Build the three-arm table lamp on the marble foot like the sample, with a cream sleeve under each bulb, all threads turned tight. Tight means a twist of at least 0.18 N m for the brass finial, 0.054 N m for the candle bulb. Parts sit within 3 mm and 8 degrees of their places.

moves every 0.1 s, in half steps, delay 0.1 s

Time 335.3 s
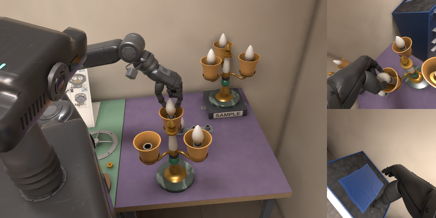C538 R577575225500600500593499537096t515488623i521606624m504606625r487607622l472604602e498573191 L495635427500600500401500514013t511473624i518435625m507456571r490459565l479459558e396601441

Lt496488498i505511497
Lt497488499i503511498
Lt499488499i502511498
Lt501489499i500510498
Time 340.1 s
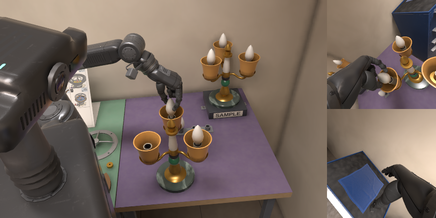C538 R577575225500600500593499537096t515488623i521606624m504606625r487607622l472604602e498573191 L495636427500600500401500514009t497471624i532438625m507456571r490459565l479459558e396601441

Lt516507500i485493500
Lt512503500i488498500
Lt507497500i494504500
Lt503491499i499509499
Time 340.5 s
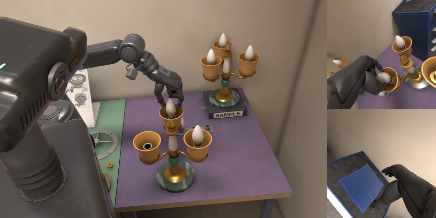C538 R577575225500600500593499537096t515488623i521606624m504606625r487607622l472604602e498573191 L495636427500600500401500514019t514477624i516431625m507456571r490459565l479459558e396601441

Lt501489498i500511498
Lt498491498i501511498
Li502510498
Lt497491498i504510498
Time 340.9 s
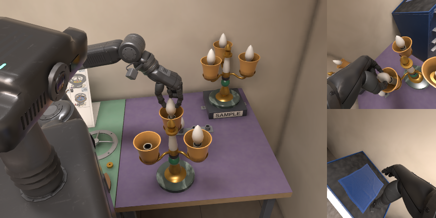C538 R577575225500600500593499537096t515488623i521606624m504606625r487607622l472604602e498573191 L495636427500600500401500514014t514474624i515434625m507456571r490459565l479459558e396601441

Lt496490498i505511497
Lt495489498i505511497
Lt496488498i505512497
Lt497487499i504512498
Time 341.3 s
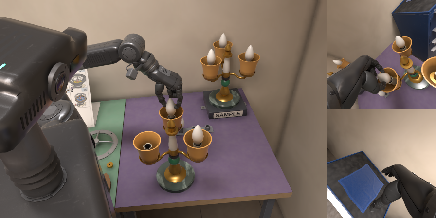C538 R577575225500600500593499537096t515488623i521606624m504606625r487607622l472604602e498573191 L495636427500600500401500514012t507472624i522436625m507456571r490459565l479459558e396602441

Lt498487499i502512497
Li500512497
Lt497499500i503502500
Lt496502500i504499500
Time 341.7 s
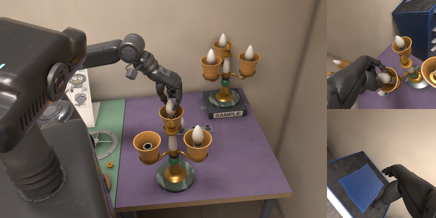C538 R577575225500600500593499537096t515488623i521606624m504606625r487607622l472604602e498573191 L495636427500600500401500514004t500467624i529441625m507456571r490459565l479459558e396602441

Lt497503500i503497500
Lt502506500i499494500
Lt509508500i491492500
Lt515508500i486492500
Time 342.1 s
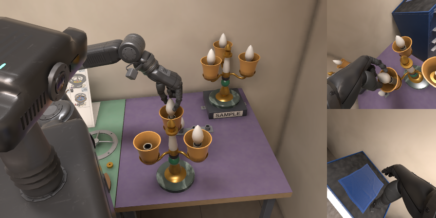C538 R577575225500600500593499537096t515488623i521606624m504606625r487607622l472604602e498573191 L495636427500600500401500514011t499472624i531436625m507456571r490459565l479459558e396602441

Lt514506500i486495500
Lt509500500i492501500
Lt504493499i497508499
Lt502489498i500512498
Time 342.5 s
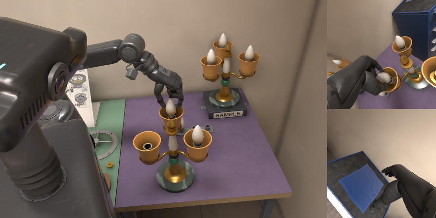C538 R577575225500600500593499537096t515488623i521606624m504606625r487607622l472604602e498573191 L495636427500600500401500514019t514477624i515431625m507456571r490459565l479459558e396601441

Lt499490499i501511498
Lt498492499i502509498
Lt497492499i503509498
Lt496491498i504510497
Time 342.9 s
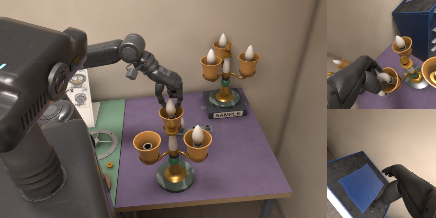C538 R577575225500600500593499537096t515488623i521606624m504606625r487607622l472604602e498573191 L495636427500600500401500514013t513473624i516434625m507456571r490459565l479459558e396601441

Lt495490498i505510497
Lt495489498i505511497
Lt496488499i505512498
Lt498488499i503512498
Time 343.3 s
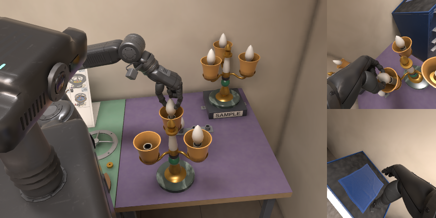C538 R577575225500600500593499537096t515488623i521606624m504606625r487607622l472604602e498573191 L495636427500600500401500514010t506471624i523437625m507456571r490459565l479459558e396601441

Lt499488499i501512498
Lt497498500i503502500
Lt496501500i504499500
Lt496502500i504497500
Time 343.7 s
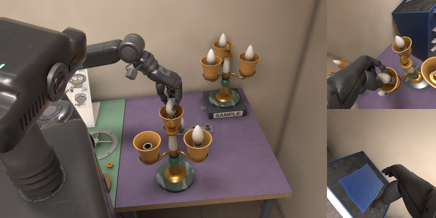C538 R577575225500600500593499537096t515488623i521606624m504606625r487607622l472604602e498573191 L495636427500600500401500514005t500468624i530441626m507456571r490459565l479459558e396601441

Lt499504500i501496500
Lt506507500i494493500
Lt513509500i487492500
Lt515507500i485494500
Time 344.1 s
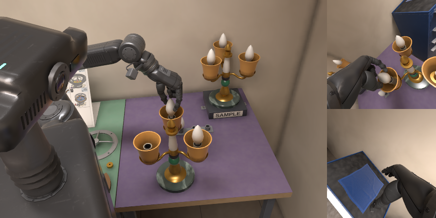C538 R577575225500600500593499537096t515488623i521606624m504606625r487607622l472604602e498573191 L495636427500600500401500514013t501473624i528435626m507456571r490459565l479459558e396601441

Lt511502499i489499499
Lt506495499i495505499
Lt502490498i499510498
Lt501489499i501511498
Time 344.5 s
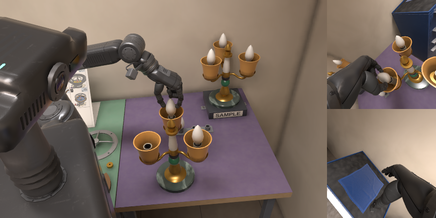C538 R577575225500600500593499537096t515488623i521606624m504606625r487607622l472604602e498573191 L495636427500600500401500514016t514475624i515432625m507456571r490459565l479459558e396601441

Lt499491499
Lt498491499i503510498
Lt496490498i504511498
Lt495489498i505511497
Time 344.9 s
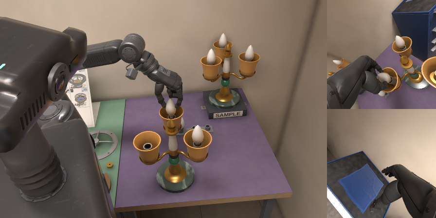C538 R577575225500600500593499537096t515488623i521606624m504606625r487607622l472604602e498573191 L495636427500600500401500514015t513474624i516433625m507456571r490459565l479459558e396601441

L502502502t495488498i505512497
Lt496487498i505513497
Lt498487498i504513497
Lt500487499i502512497
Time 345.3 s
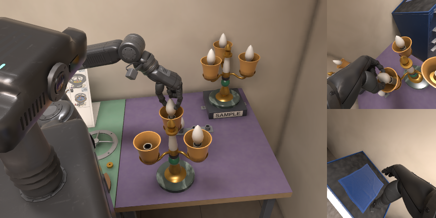C538 R577575225500600500593499537096t515488623i521606624m504606625r487607622l472604602e498573191 L495636427500600500401500514010t503471624i525437625m507456571r490459565l479459558e396601441

Lt501488499i499511497
Lt497499500i503501500
Lt496502500i504498500
Lt498503500i503497500
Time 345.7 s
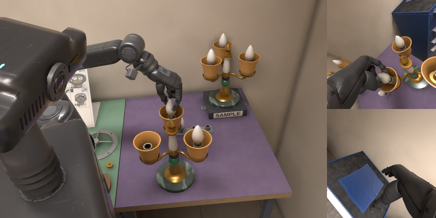C538 R577575225500600500593499537096t515488623i521606624m504606625r487607622l472604602e498573191 L495636427500600500401500514005t499468624i531440625m507456571r490459565l479459558e396601441

Lt503506500i497494500
Lt511508500i490492500
Lt515508500i485493500
Lt513504500i487497500
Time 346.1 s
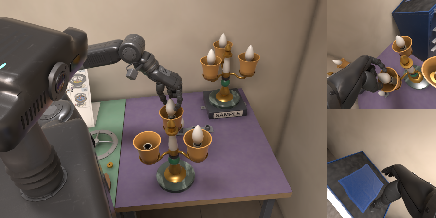C538 R577575225500600500593499537096t515488623i521606624m504606625r487607622l472604602e498573191 L495636427500600500401500514016t505475624i525433625m507456571r490459565l479459558e396601441

Lt508499500i493503500
Lt504492499i498508499
Lt501489498i500511498
Lt498491498i501510498
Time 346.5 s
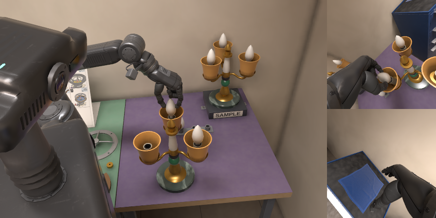C538 R577575225500600500593499537096t515488623i521606624m504606625r487607622l472604602e498573191 L495636427500600500401500514015t515474624i515434625m507456571r490459565l479459558e396601441

Lt498491498i502509498
Lt497491499i504509498
Lt496490499i504510498
Lt496489498i505510497
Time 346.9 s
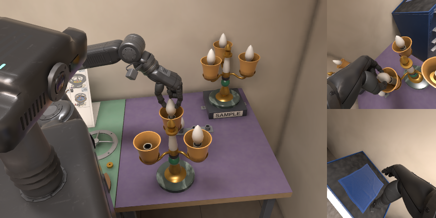C538 R577575225500600500593499537096t515488623i521606624m504606625r487607622l472604602e498573191 L495636427500600500401500514013t512473624i518435625m507456571r490459565l479459558e396601441

Lt496488498i505511497
Lt496488498i504512497
Lt498488499i502511498
Lt500488499i501511498
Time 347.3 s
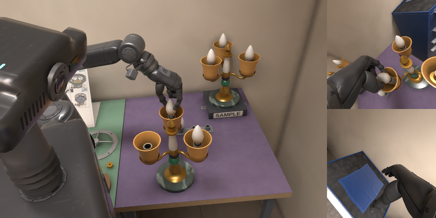C538 R577575225500600500593499537096t515488623i521606624m504606625r487607622l472604602e498573191 L495636427500600500401500514007t503469624i526439625m507456571r490459565l479459558e396602441

Lt497498500i503501500
Lt495502500i504498500
Lt496503500i504496500
Lt500505500i500495500
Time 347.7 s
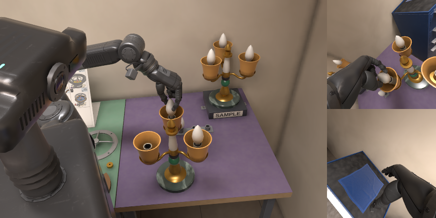C538 R577575225500600500593499537096t515488623i521606624m504606625r487607622l472604602e498573191 L495636427500600500401500514006t497468624i531440625m507456571r490459565l479459558e396601441

Lt508508500i493493500
Lt514509500i486492500
Lt515507500i485494500
Lt510501500i490500500
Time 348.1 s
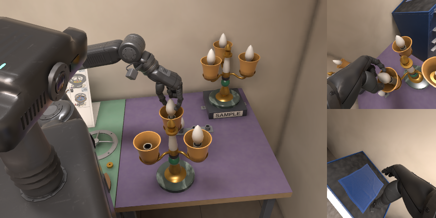C538 R577575225500600500593499537096t515488623i521606624m504606625r487607622l472604602e498573191 L495636427500600500401500514018t507477624i522431625m507456571r490459565l479459558e396601441

Lt505494499i496506499
Lt502489498i500511498
Lt499489498i501511498
Li502510498
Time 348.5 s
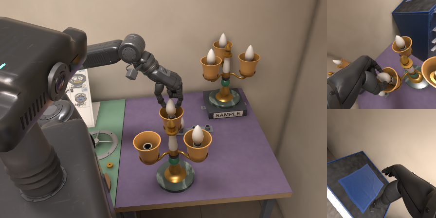C538 R577575225500600500593499537096t515488623i521606624m504606625r487607622l472604602e498573191 L495636427500600500401500514014t514473623i515434625m507456571r490459565l479459558e396601441

Lt498492499i503509498
Lt497491499i505510498
Lt496490499i505510498
Lt495489498i505511497
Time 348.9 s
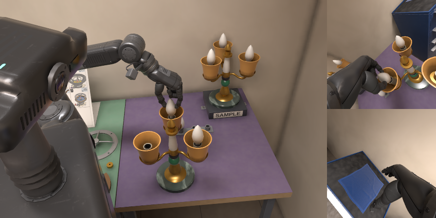C538 R577575225500600500593499537096t515488623i521606624m504606625r487607622l472604602e498573191 L495636427500600500401500514013t510473624i519435625m507456571r490459565l479459558e396601441

Lt496488498i504511497
Lt498488499i503512498
Lt500488499i502512497
Lt497497500i503503500
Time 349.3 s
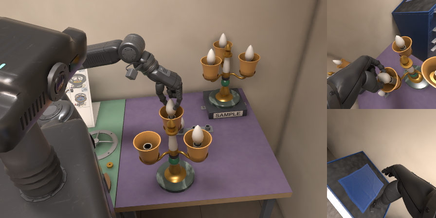C538 R577575225500600500593499537096t515488623i521606624m504606625r487607622l472604602e498573191 L495636427500600500401500514006t501469624i527439626m507456571r490459565l479459558e396601441

Lt497500500i504500500
Lt496502500i504497500
L502502500t499504500i502496499
Lt505507500i496493500
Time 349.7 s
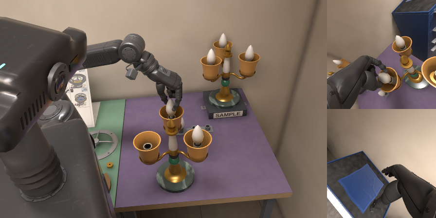C538 R577575225500600500593499537096t515488623i521606624m504606625r487607622l472604602e498573191 L495636427500600500401500514007t496469624i532439625m507456571r490459565l479459558e396602441

Lt512509500i488492500
L502500502t516507500i485493500
Lt512503500i488498500
Lt507497499i494504499
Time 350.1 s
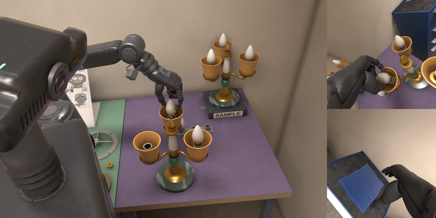C538 R577575225500600500593499537096t515488623i521606624m504606625r487607622l472604602e498573191 L495636427500600500401500514020t511478624i519430625m507456571r490459565l479459558e396602441

Lt503491499i499510499
Lt502489498i501511498
Lt499491499i502511498
Lt498491499
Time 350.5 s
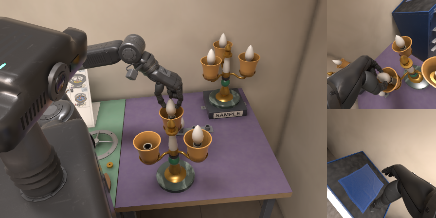C538 R577575225500600500593499537096t515488623i521606624m504606625r487607622l472604602e498573191 L495636427500600500401500514015t515474624i515433625m507456571r490459565l479459558e396601441

Lt496490499i503510498
Lt496489498i505511497
Lt495488498i505512497
Lt496488498i505512497
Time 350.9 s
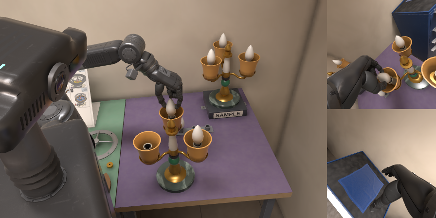C538 R577575225500600500593499537096t515488623i521606624m504606625r487607622l472604602e498573191 L495636427500600500401500514013t509473624i520434625m507456571r490459565l479459558e396602441

Lt497487498i503513497
Lt499487499i502513498
Lt500487499
Lt497498500i503502500
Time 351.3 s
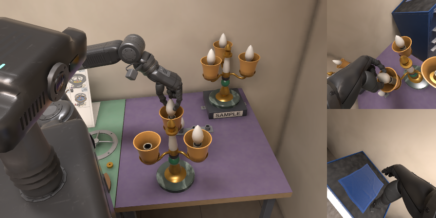C538 R577575225500600500593499537096t515488623i521606624m504606625r487607622l472604602e498573191 L495636427500600500401500514007t501469624i528440626m507456571r490459565l479459558e396601441

Lt496501500i504499499
Lt497502500i503497499
Lt502505500i499495500
Lt509508500i491492500
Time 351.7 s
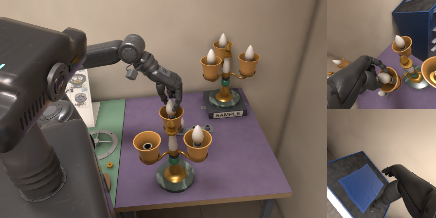C538 R577575225500600500593499537096t515488623i521606624m504606625r487607622l472604602e498573191 L495636427500600500401500514008t496470624i532439625m507456571r490459565l479459558e396601441

Lt515508500i486492500
Lt514506500i486495500
Lt509499500i492501500
Lt504493499i497508499
